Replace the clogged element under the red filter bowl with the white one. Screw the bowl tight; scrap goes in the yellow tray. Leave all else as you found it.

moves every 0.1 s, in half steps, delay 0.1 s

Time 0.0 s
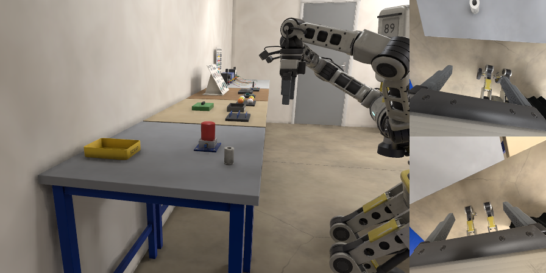C515 R595538591500600500537500593110e650515624 L572533495500600500538500593110e625498450

hold
B502500503
B506500510
B512500520
B518501530
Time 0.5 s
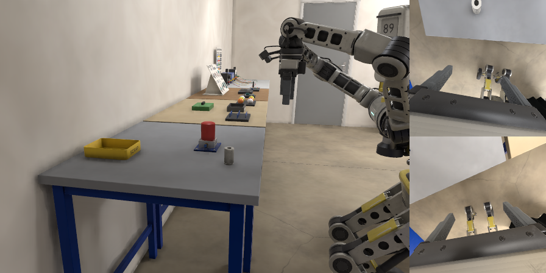C515 R593538590500600500535500593110e648515624 L572533493500600500536500593110e625498449

B524501540
R498500498 L500500498 B529501549
L500500498 B534501557
B538502564
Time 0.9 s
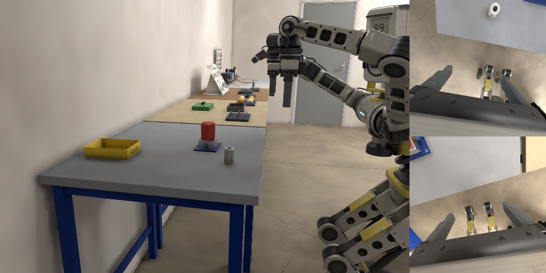C515 R576538579500600500523500597110e629515621 L567533481500600500524500597110e626498445

B541503569
R498502498 L500502498 B544503574
B546503578
B548504581
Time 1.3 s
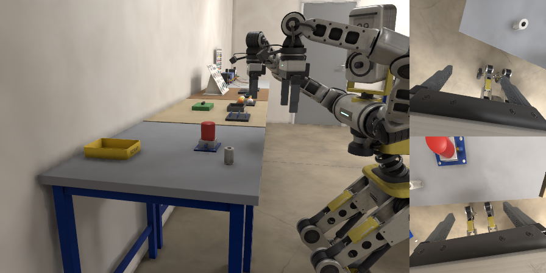C515 R551538558500600500502500600110e596515611 L564533460500600500503500600110e628498437

B548504582
B548504581
B547503579
B545503576
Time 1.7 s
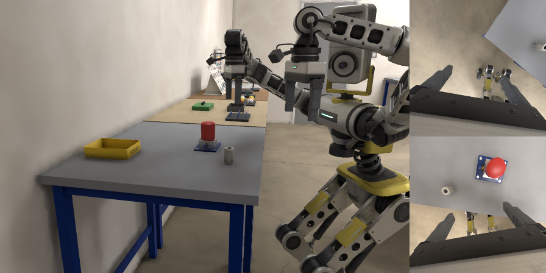C515 R529538528500600500478500598110e560515590 L565533436500600500479500598110e633498429

B543503573
R502498500 B540503567
B536502561
B531502553
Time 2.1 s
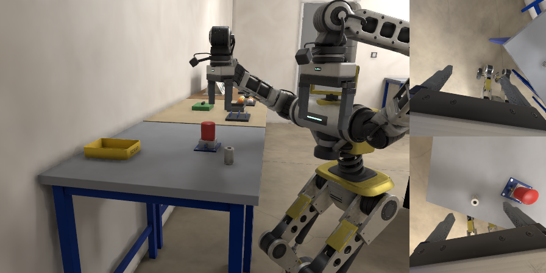C515 R517538498500600500458500591110e533515564 L571533415500600500459500591110e639498423

B526501545
R500500502 L500498500 B521501535
L498498502 B515500526
B509500516
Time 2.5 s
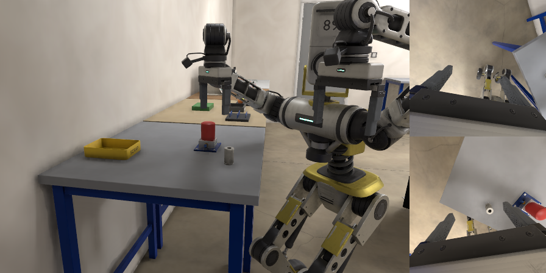C515 R513538481500600500448500585110e519515545 L576533405500600500448500586110e643498420

R500500502
L500500502
hold
hold
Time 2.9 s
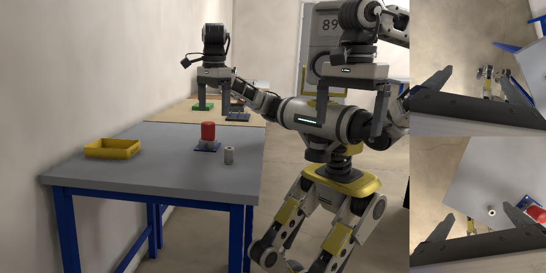C515 R512538477500600500446500584110e516515541 L577533403500600500446500584110e644498420

R500500500
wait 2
R499502516500524500500e500484526
R498504534500550500500e504464552
R499504548500578500500e515446569
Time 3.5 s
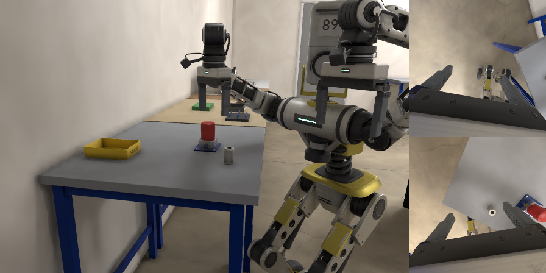C515 R512538477500600500447500585110e516514543 L577533403500600500446500584110e644498420

R499506552500598500500e519450571
R498506556498608500500e513468569
R496506556498610500500e508482565
R496506556500610498500e508486559
